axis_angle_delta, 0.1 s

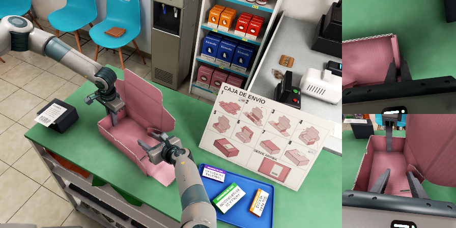R 645 -78 44, 16 85 -50, 98 -19 -1, 56. L 617 114 15, 0 0 -100, -3 100 0, 9. Base. Camera 236 -523 888, 52 41 -75, 67 -74 6

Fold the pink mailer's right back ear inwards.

right position: 0.6 0.3 0.0; rotation: -0.36 -0.72 0.59 0.1; gripper: 5.6
left position: 0.0 -0.1 -0.3; rotation: -0.20 0.45 -0.87 0.2; gripper: 0.4
base: 0.0 0.0 0.0
